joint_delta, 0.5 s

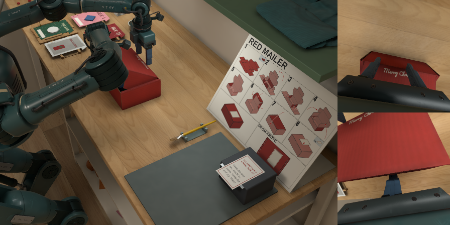R joints 118 23 -111 106 -73 64 -100, 433 -24 98, 14 16 -98, -4 -99 -17, 0. L joints 102 -5 -110 34 -66 88 -146, 605 22 91, 0 0 -100, -4 -100 0, 70. Torso joints 266. Base. Camera 16 -1075 965, 39 61 -68, 84 -54 0

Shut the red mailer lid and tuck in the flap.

R486495486489482482496501 L494498500495502500497500 T499 B500500500
